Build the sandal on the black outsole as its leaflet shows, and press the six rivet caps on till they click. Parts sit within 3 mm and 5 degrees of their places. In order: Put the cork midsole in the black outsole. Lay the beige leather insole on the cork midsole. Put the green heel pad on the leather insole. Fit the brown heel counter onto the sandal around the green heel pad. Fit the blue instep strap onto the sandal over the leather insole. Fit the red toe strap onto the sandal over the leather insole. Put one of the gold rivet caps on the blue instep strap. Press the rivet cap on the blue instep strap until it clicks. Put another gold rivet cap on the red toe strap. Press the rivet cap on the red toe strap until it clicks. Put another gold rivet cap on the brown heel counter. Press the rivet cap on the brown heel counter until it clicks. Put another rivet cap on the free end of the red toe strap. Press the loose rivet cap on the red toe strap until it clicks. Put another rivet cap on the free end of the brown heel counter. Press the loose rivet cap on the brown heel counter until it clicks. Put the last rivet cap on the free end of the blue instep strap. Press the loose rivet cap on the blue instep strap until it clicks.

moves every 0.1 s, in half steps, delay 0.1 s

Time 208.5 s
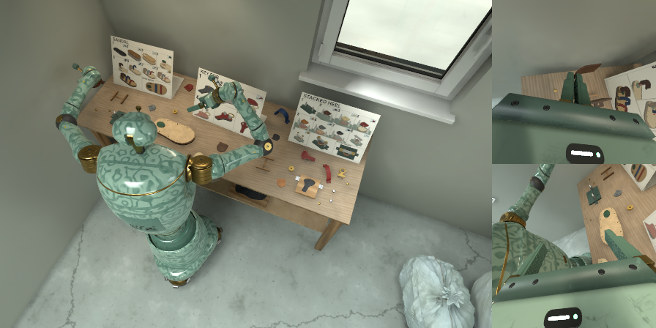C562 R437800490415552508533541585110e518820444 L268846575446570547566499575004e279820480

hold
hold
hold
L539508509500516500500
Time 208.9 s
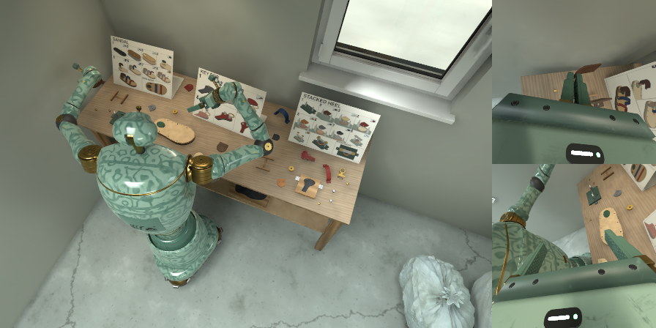C562 R436800490415552508533541585110e518820444 L267846575446570547566499575004e279820480

L576520520500532500500
L595524524500538500500
L593524524500540500500
L591524518499540497500
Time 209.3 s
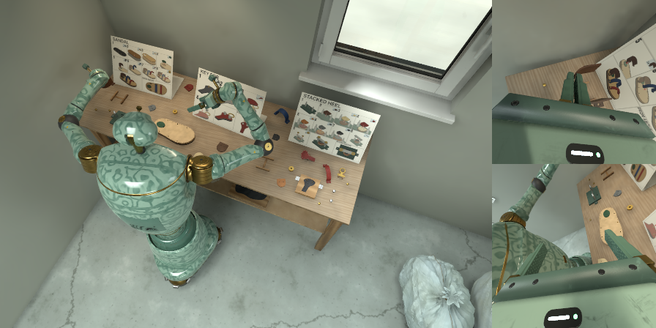C562 R436800490415552508533541585110e518820444 L282850579457570558580500560004e280822480

L589524512499540497500
L586522502500540500500
L584524495500540500500
L579522487501540498500
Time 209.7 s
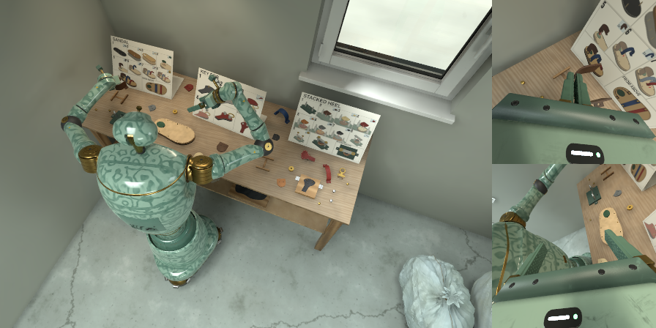C562 R436800490415552508533541585110e518820444 L303856581477570568595501531004e282826481

L576524482499540497500
L574522475500540500500
L574524468500538500500
L570522463500538500500
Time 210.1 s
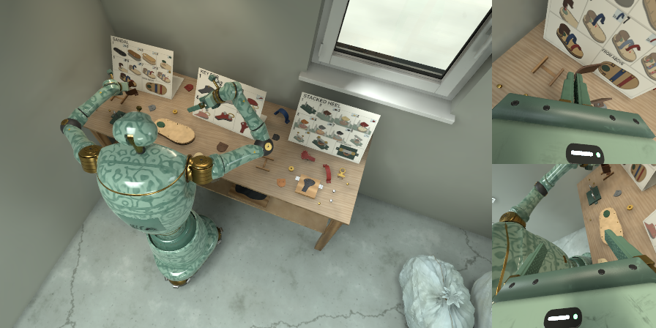C562 R436800490415552508533541585110e518820444 L319861577497570572600501503004e280828478

L567524458499540497500
L565522452499540497500
L564522448498540499500
L561522440500540500500
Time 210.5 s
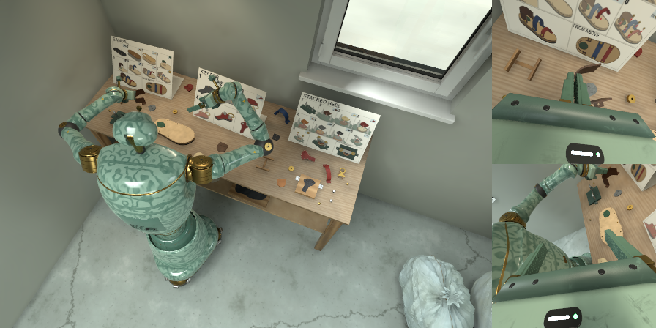C562 R436800490415552508533541585110e518820444 L333866567518570569597501474004e277830475

L557524433500540500500
L553522425500538500500
L551522418498538499500
L548522411498540499500
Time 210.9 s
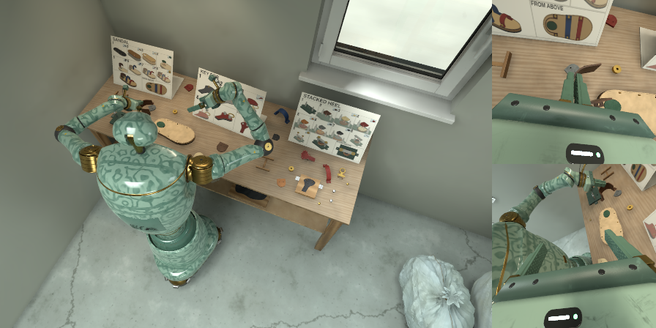C562 R436800490415552508533541585110e518820444 L344871554533570563588502452004e274831471

L546524404498540499500
L543522400501540498500
L539520405501538498500
L525514439498524499500
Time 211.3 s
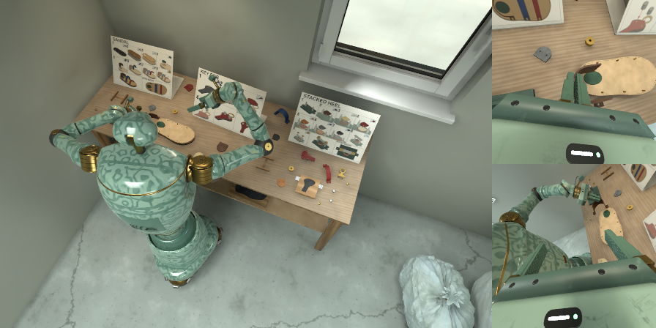C562 R436800490415552508533541585110e518820444 L354876532551570549568502427004e268831463

hold
L501500498
hold
L501500503
L518502521502500501500
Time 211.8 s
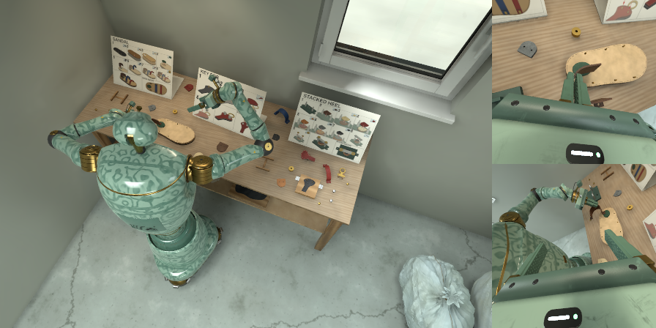C562 R436800490415552508533541585110e518820444 L355877530553571547565501424004e268831463

L535504540
L543506547501502503500
L538508543
L523512527502500501500
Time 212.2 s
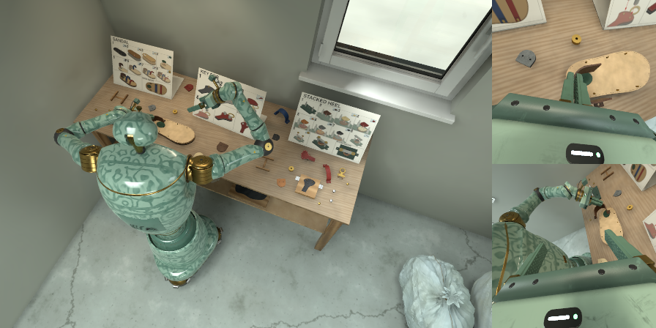C562 R436800490415552508533541585110e518820444 L361878536553571547564502424004e274834469

L509514510
L502514501
L500510500
L498510499
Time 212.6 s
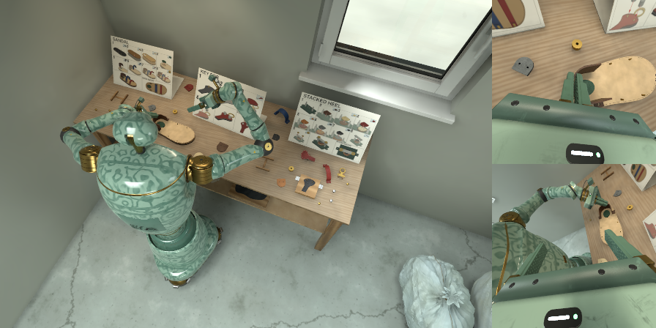C562 R436800490415552508533541585110e518820444 L364881540553571547564503424004e277836472

L499510497
L499508497
L500508500
L500504500
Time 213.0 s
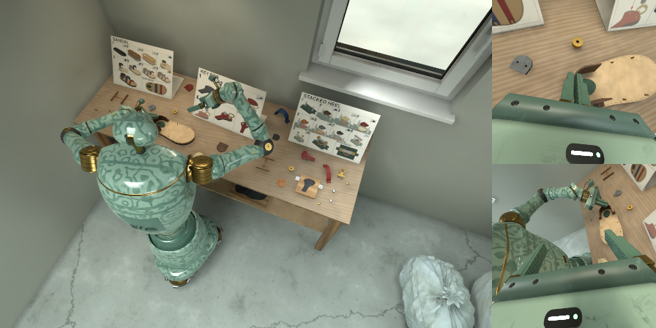C562 R436800490415552508533541585110e518820444 L364883540553571547564503424004e278837472

hold
hold
L500498500500500500517
hold
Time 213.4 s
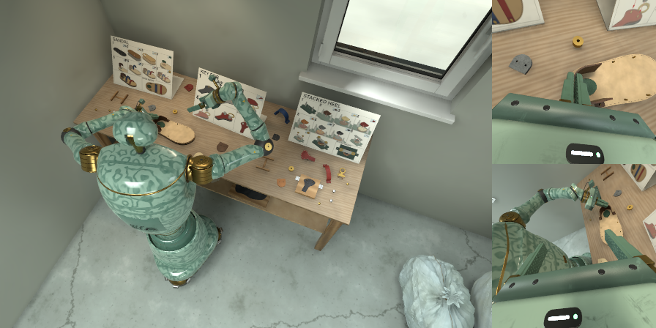C562 R436800490415552508533541585110e518820444 L364884540553571547565503424004e278838472

hold
hold
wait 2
L501476498
L501450498
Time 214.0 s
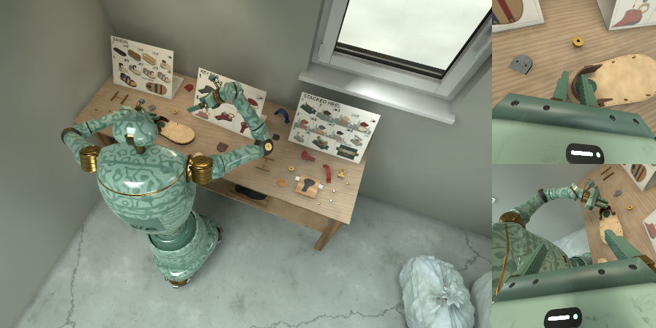C562 R436800490415552508533541585110e518820444 L364884540553571547565503424021e278837472

L498426499
L497414501
L499404502
L500408500
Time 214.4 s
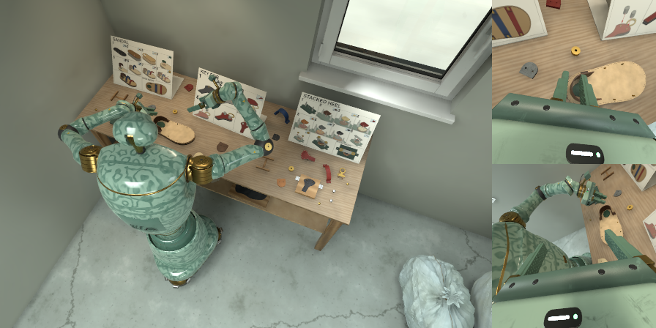C562 R436800490415552508533541585110e518820444 L364868540553571547565503424021e276829474

L500440500
L500478500
hold
hold
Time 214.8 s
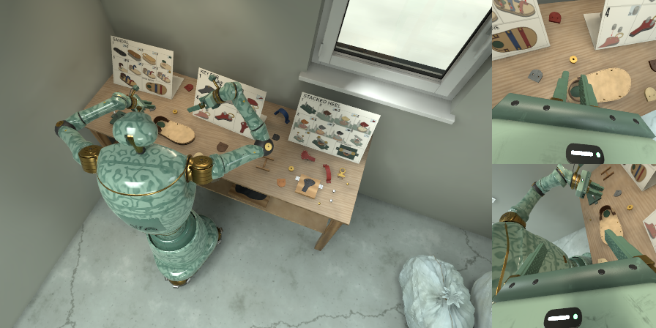C562 R436800490415552508533541585110e518820444 L364857540553571547565503424021e275826475

hold
B499498502
B496495505
L501498498 B493490509
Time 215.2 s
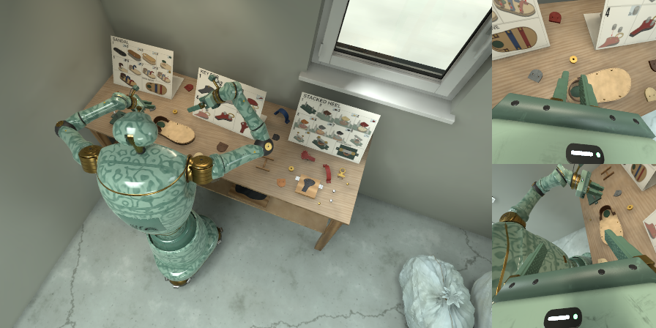C562 R436800490415552507533541585110e518820444 L364858540553571547565503424021e276826475

B491486512
B489483515
B486479518
B484475522
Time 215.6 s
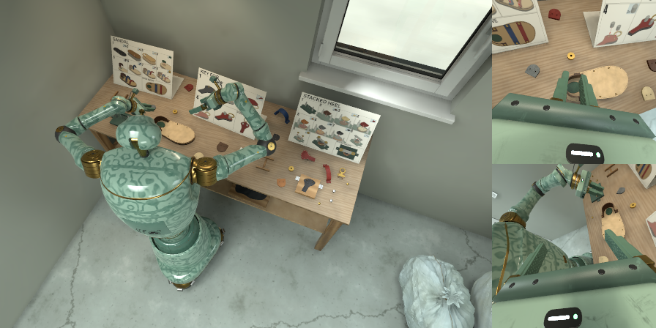C562 R439800487415552503529541586110e522820444 L364858533551571550568502427021e279826463

B482471525
B480469528
B477466531
B476463533
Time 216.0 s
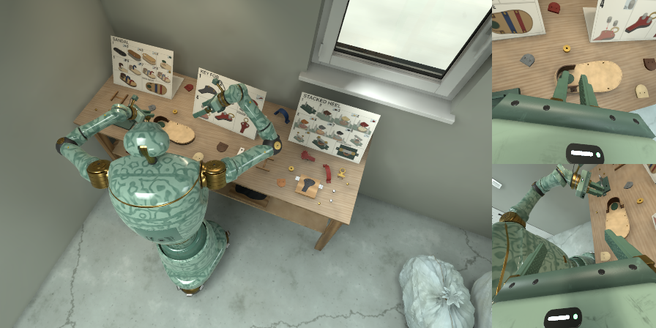C562 R443800482415552498523541588110e528820445 L365857523547571553573503432021e284826450

B474459535
B473457537
B472456539
B471454541
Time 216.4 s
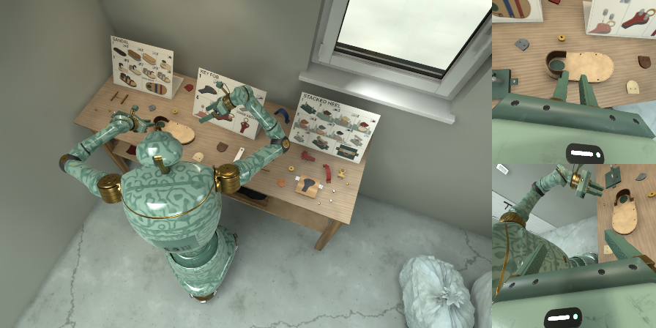C562 R450800473416552488512541590110e540820447 L368857505540571558581503441021e297826421

B470453542
B470452542
B470451542
B469450543
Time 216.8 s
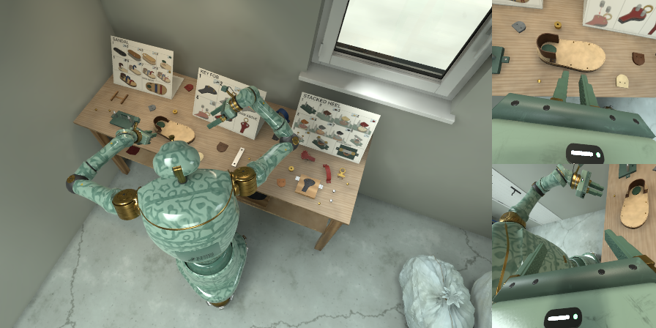C562 R458800466418552477501541591110e551820451 L373857487533571563587503451021e313826395

B469451543
B470452543
B470452542
B471453541
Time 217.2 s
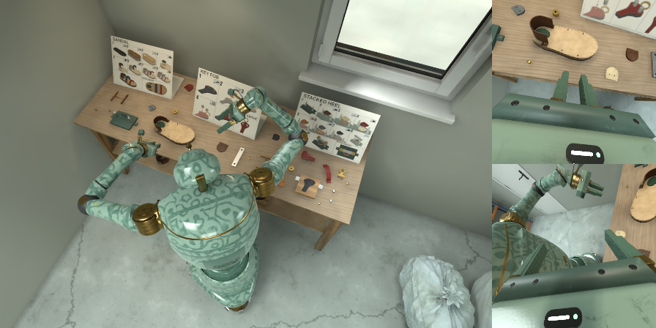C562 R467800460421552468491541591110e559820455 L380857472526571566592503461021e327826376

B471455539
B473457538
B474459536
B475461534
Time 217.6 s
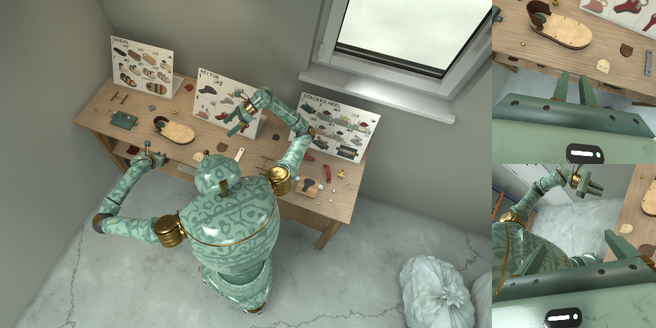C562 R477800455425552458479541589110e570820462 L389857455517571569596503473021e353826351

B476464532
B479467529
B481470526
B483473524
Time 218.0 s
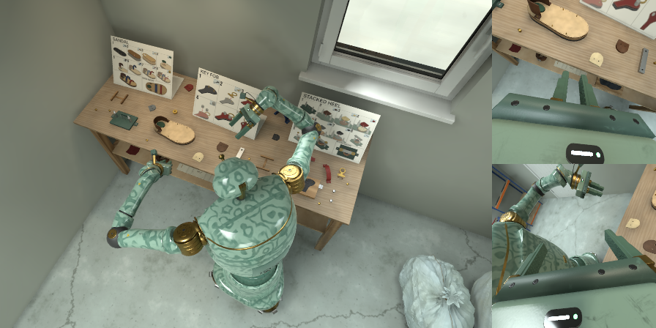C562 R484800452429552453473541587110e575820466 L397857446512571570598503481021e366826341

B485477521
B487481517
B490485513
B492488510
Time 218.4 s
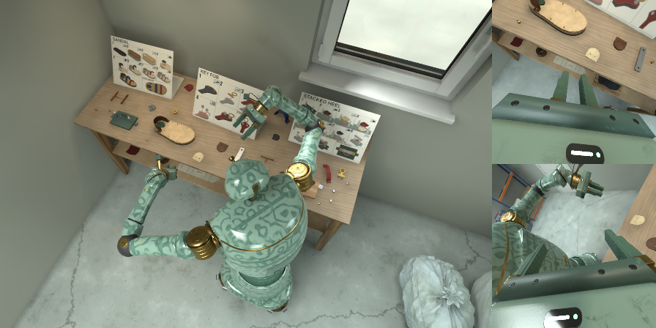C562 R489800450432552449468541585110e580820470 L402857439508571570599503487021e378826332

B495492507
hold
hold
hold
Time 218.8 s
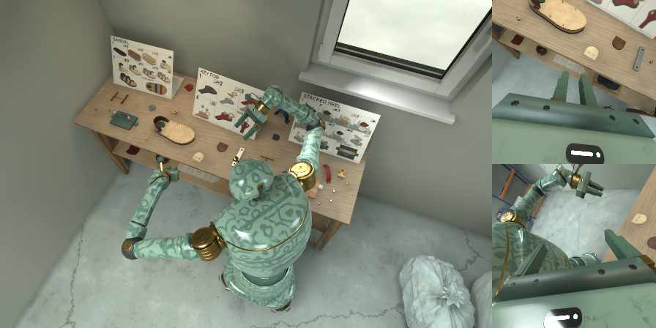C562 R490800450433552448466541585110e581820472 L404857437507571570599503488021e383826329

hold
hold
R502500501500502500500
R500514513496508492500
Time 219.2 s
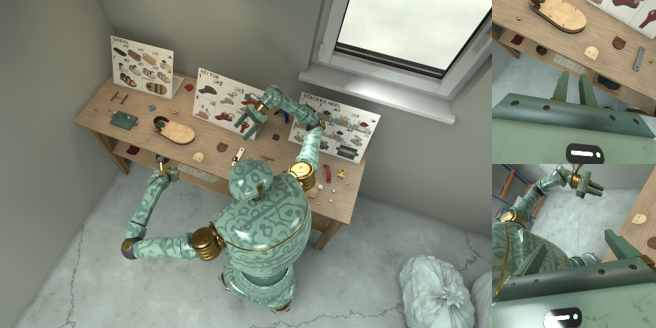C562 R490800450432552448466541585110e581820472 L404857437507571570599503488021e383826329

R500538536491524482500
R505570565484546467500e527510488
R515602592478566454500e538514481
R533630613475582445500e548510476
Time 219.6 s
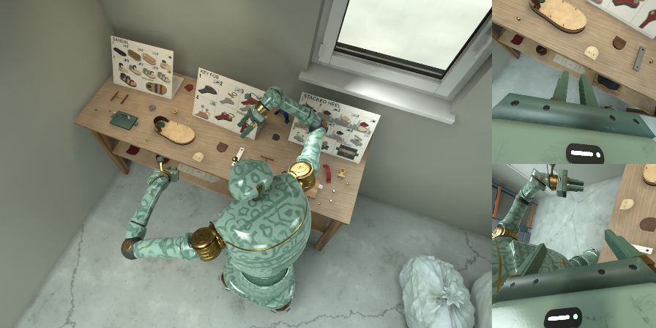C562 R491811460431560459495552585110e585821470 L404857437507571570599503488021e383826329

R561648624474596440500e557504471
R590658626477604437500e560500468
R618656619483608439500e556496466
R635644606490606444500e553486468
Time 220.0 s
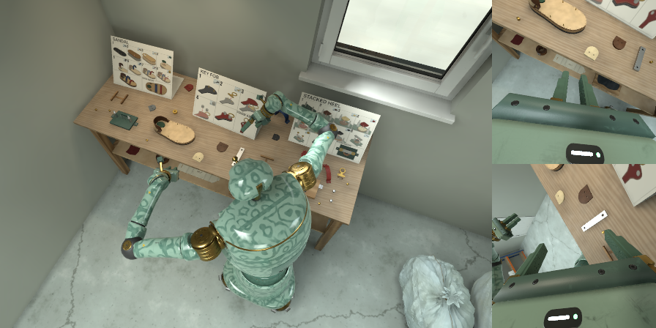C562 R504842485444582490568552551110e596822464 L404857437507571571599503488021e383826329

R643622587497596448500e549486468
R635592568502582456500e538480475
R613564547507564467500e528484480
R579540529508544477500
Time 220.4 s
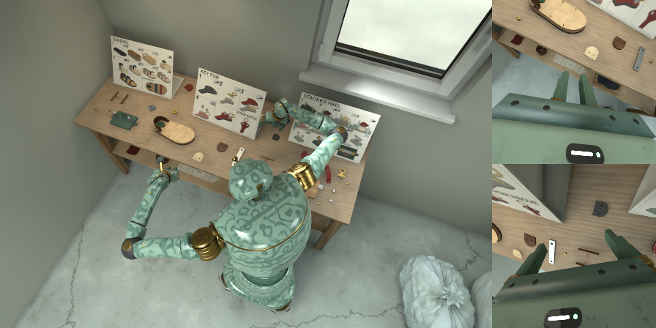C562 R534867503480597516597522489110e607819457 L404857437507571570599503488021e383826329

R542518514505522487500
R515504505
hold
R501500498500500500500
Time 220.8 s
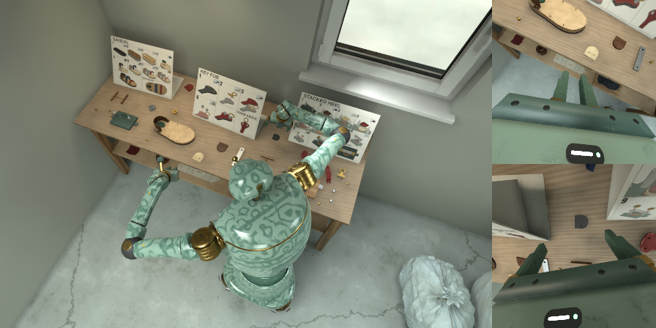C562 R539869506487597519597517480110e608818456 L403857437507571570599503488021e383826329

R501500498
R501504515503500499492
R500516549507502498500
R500528574510504497497
R504530586510504497500
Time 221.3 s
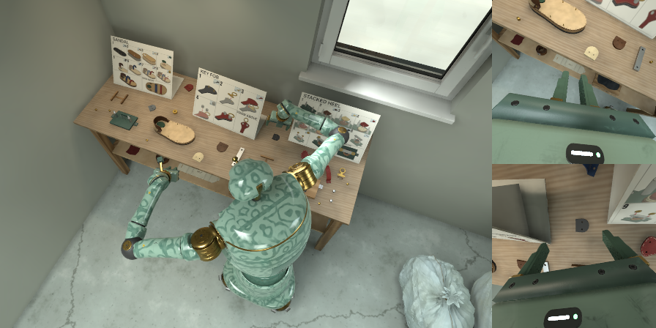C562 R539872512488597522596517479099e604822459 L404857437507571571599503488021e383826329

R506528587510502497500
R511528586511502499500
R511532584509502499500
R514534583509504499500
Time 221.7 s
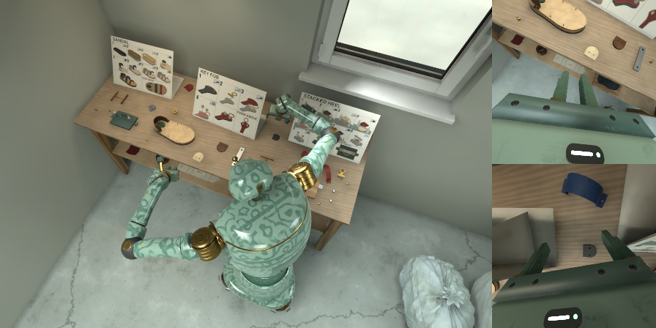C562 R541877528490596527596517479099e598827462 L403857437507571570599503488021e383826329

R514532577506508500500
R513524566504516499500
R514514551501524498500
R516502535498532499500
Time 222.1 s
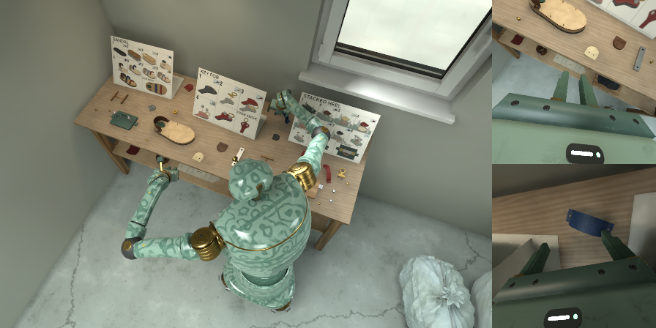C562 R543884543492595530595517473099e588831466 L404857437506571570599503488021e383826329

R518498521494536500500e471486516
R522492510492536499500e480480514
R522488497488534498500e483478513
R519492488482530498500e476478513
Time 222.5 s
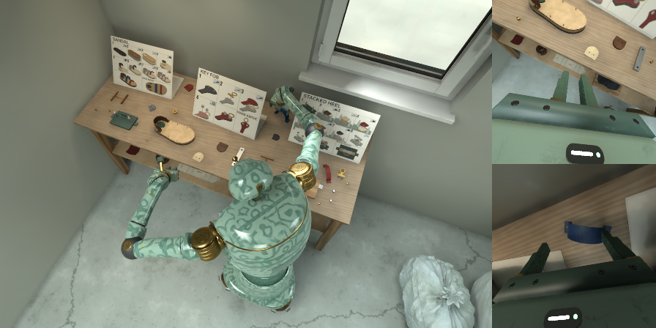C562 R547884549500596527586514450099e581829469 L404857437507571570599503488021e383826329

R515496486478528497500e464476517
R516498491475528498500e449474520
R514496496479522499500e447474518
R509496499490512499500
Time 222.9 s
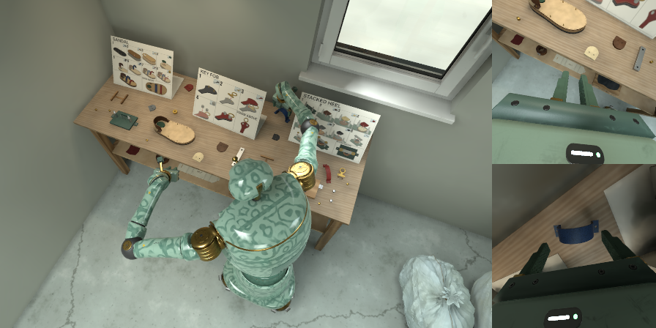C562 R551883546505599509572502430099e571823474 L403857437507571570599503488021e383826329

hold
hold
R502522501500500500500
R502544505499502502500
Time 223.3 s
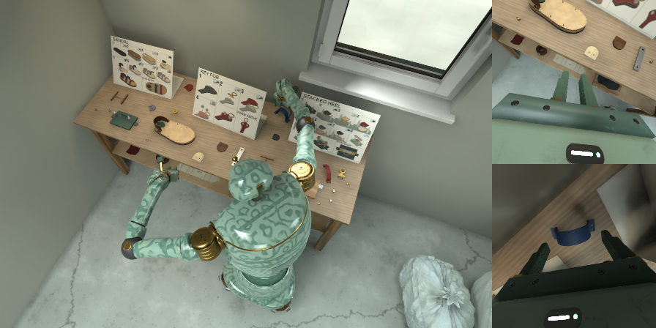C562 R551883546506600506570500428099e569823474 L404857437507571570599503488021e383826329

R501552504
R501542504
R503534503
R501526503
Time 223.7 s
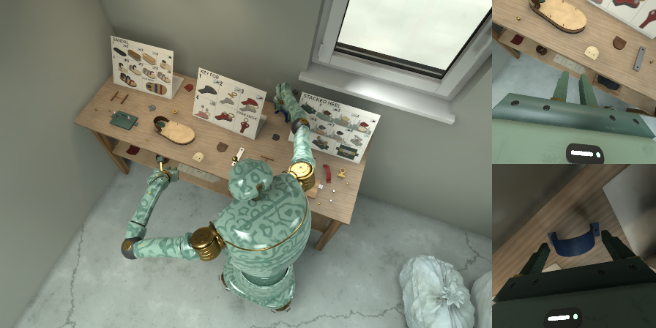C562 R551894547505600505569500427099e561826474 L403857437507571570599503488021e383826329

R500514500
hold
hold
hold
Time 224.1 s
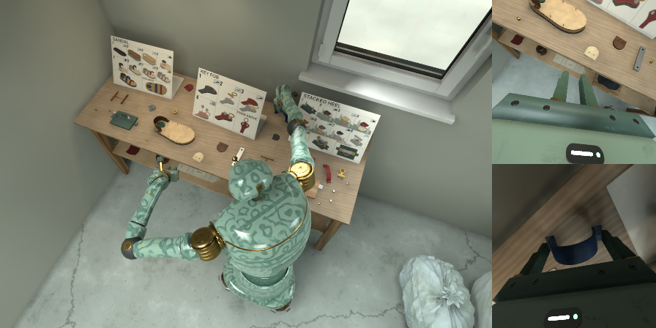C562 R552896547505600506569500428099e559827474 L403857437507571570599503488021e383826329

R500500500500500500460
R500500500500500500460
R500498500500500500460
R502498501500500500490
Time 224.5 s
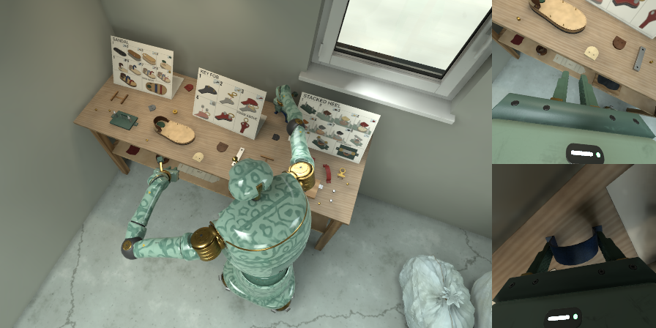C562 R552897547505600505569500427080e558827474 L403857437507571570599503488021e383826329

R502498501500500500490
R501498498500500500490
hold
hold
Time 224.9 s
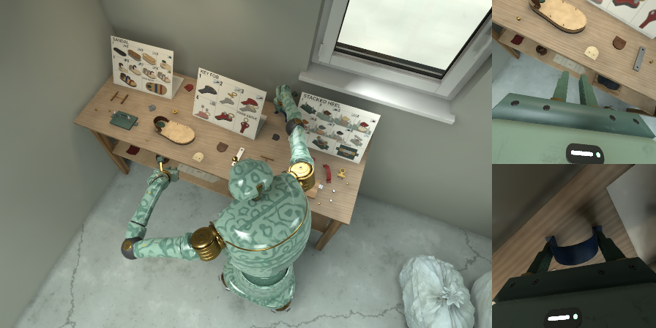C562 R552896547506600505569500428080e558826474 L403857437507571570599503488021e383826329

hold
hold
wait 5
R500486500
R501472498
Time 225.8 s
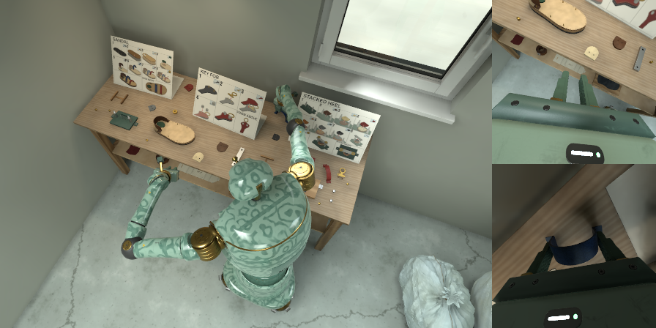C562 R552896547506600505569500428080e559826474 L403857437507571570599503488021e383826329

R497462490
R492460480
R483468458
R475478438
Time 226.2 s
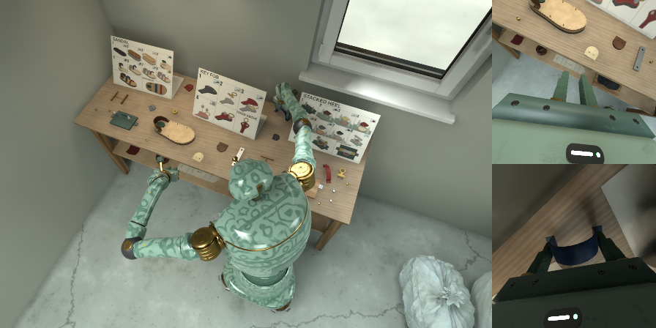C562 R550889545506600506569500428080e573825473 L404857437507571570599503488021e383826329

R470484426499500502500
R467486423
R466486425
R466486425
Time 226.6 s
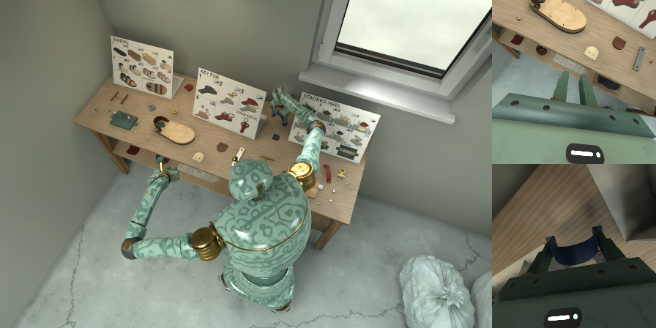C562 R544885530506600507569501428080e586825469 L404857437507571570599503488021e383826329

R466486425
R468484426
R468484428
R466484427
